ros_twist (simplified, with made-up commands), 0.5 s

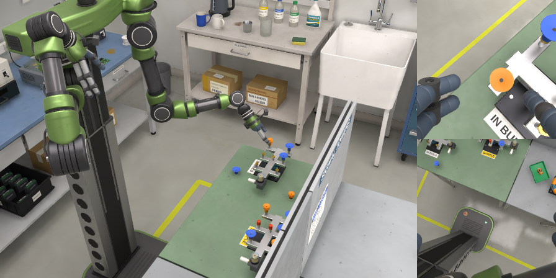R 237 -227 1605, 32 22 -92, 47 -88 -5, 126, tips 0 -75 146, 12 74 147, -12 74 147. L 525 487 993, 36 40 -84, 67 -74 -7, 63, tips 0 46 147, 12 -34 147, -12 -34 147. Base. Camera 1125 -1134 2285, -39 70 -61, 88 47 -3

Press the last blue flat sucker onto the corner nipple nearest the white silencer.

right_twist: {linear: {x: -0.005, y: -0.007, z: 0.000}, angular: {x: 0.00, y: 0.00, z: 0.00}}
right_gripper: {position: 0.126}
right_thumb: {thumb_x: 0.000, thumb_y: 0.000, thumb_z: 0.000}
right_index: {index_x: 0.000, index_y: 0.000, index_z: 0.000}
right_middle: {middle_x: 0.000, middle_y: 0.000, middle_z: 0.000}
left_twist: {linear: {x: -0.094, y: -0.197, z: -0.059}, angular: {x: 0.43, y: -0.10, z: 0.23}}
left_gripper: {position: 0.053}
left_thumb: {thumb_x: 0.000, thumb_y: -0.026, thumb_z: -0.001}
left_index: {index_x: 0.000, index_y: 0.000, index_z: 0.000}
left_middle: {middle_x: 0.000, middle_y: 0.000, middle_z: 0.000}
cmd_vel: {linear: {x: 0.000, y: -0.001}, angular: {z: -0.001}}
